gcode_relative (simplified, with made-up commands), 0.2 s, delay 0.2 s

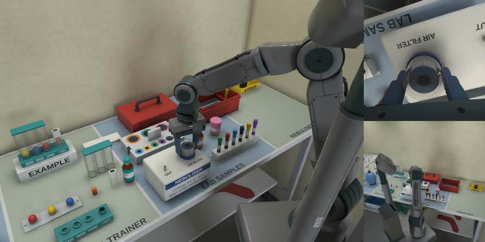R 293 385 118, 0 0 -100, -36 93 0, 52. Camera -427 446 736, 82 -5 -57, -5 -100 1

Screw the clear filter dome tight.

G91 G1 X-0.2 Y-0.6 Z0.4 A0.0 B0.1 C-8.0 S41.0
